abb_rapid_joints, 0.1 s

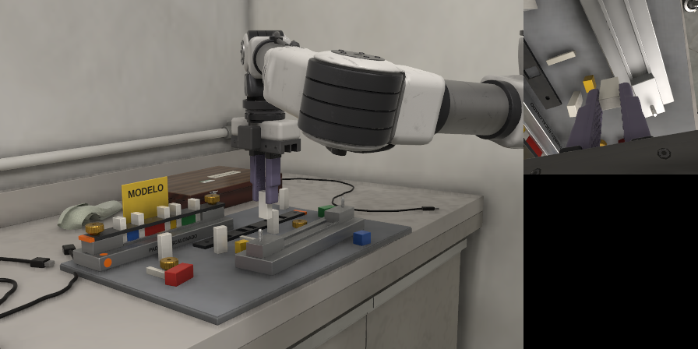R joints -82 94 79 117 -98 -97 53, 636 166 113, 2 0 -100, -100 -1 -2, 19. Torso joints 669. Camera -52 834 317, 71 -68 -18, -69 -72 -2
MoveAbsJ [-81.8,94.1,78.9,117.4,-98.0,-97.2,53.0], vmax, fine, tool0;
g_MoveTo 18.9;
Set_torso [668.7];

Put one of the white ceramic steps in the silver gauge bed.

MoveAbsJ [-86.2,94.9,77.3,121.4,-100.6,-97.9,44.8], vmax, fine, tool0;
g_MoveTo 10.0;
Set_torso [667.6];
